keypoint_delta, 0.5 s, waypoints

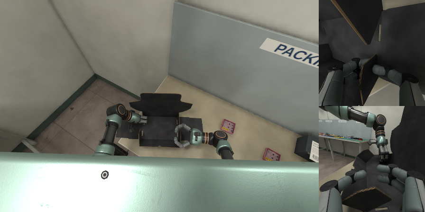R 82 734 210, -98 14 15, 13 -14 98, 20, tips 0 -20 130, 12 18 131, -12 18 130. L -98 804 310, 48 87 10, -88 47 8, 1, tips 0 10 126, 12 -9 133, -12 -8 131. Base. Head 2 62. Camera 1629, 0 88 47, 100 0 0

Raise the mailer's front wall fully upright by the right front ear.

R501515517500502495501501504t500500500i500500500m500500500 L501504500506497496498501497t500498504i500510491m500509495 B500500500
